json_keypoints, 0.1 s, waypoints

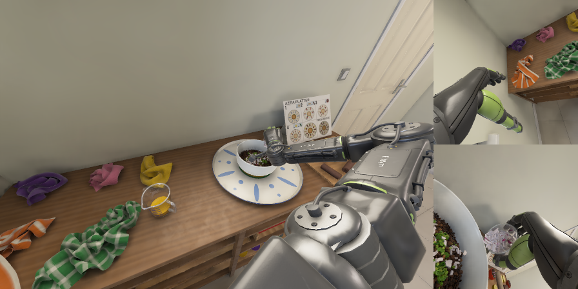R 371 -666 177, 16 -74 -65, 74 -35 58, 62, tips 17 10 125, 21 87 125, 4 86 126, -13 80 121, -27 82 109. L 291 438 469, 0 0 -100, -100 0 0, 96, tips 15 12 123, 21 -106 124, 4 -106 125, -13 -107 122, -28 -104 102. Base. Head -40 37. Camera 87 -57 613, 61 -51 -60, -64 -77 0
{"right": {"points": [352.1, -576.8, 255.6, 340.7, -651.1, 153.5, 401.0, -679.9, 200.6], "thumb": [16.5, 9.5, 124.6], "index": [20.9, 86.7, 125.4], "middle": [3.8, 85.8, 125.5], "ring": [-12.7, 79.9, 121.2], "little": [-27.4, 81.6, 109.2]}, "left": {"points": [290.6, 437.9, 588.7, 232.7, 437.9, 468.7, 348.7, 437.9, 468.7], "thumb": [15.0, 12.0, 123.1], "index": [21.1, -105.7, 124.2], "middle": [4.0, -106.2, 125.3], "ring": [-12.6, -106.9, 121.5], "little": [-28.1, -104.4, 102.2]}, "base": [0.0, 0.0, 0.000], "head": [-0.697, 0.649]}

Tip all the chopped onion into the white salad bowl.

{"right": {"points": [361.3, -557.6, 238.9, 347.3, -649.9, 156.4, 400.6, -667.2, 194.3], "thumb": [16.7, 33.5, 121.6], "index": [21.0, 75.1, 125.4], "middle": [4.0, 78.7, 124.6], "ring": [-12.5, 77.8, 120.8], "little": [-27.3, 82.4, 109.3]}, "left": {"points": [291.2, 438.2, 588.5, 233.2, 438.1, 468.5, 349.2, 438.1, 468.5]}, "base": [-0.4, -0.6, 0.000], "head": [-0.688, 0.649]}
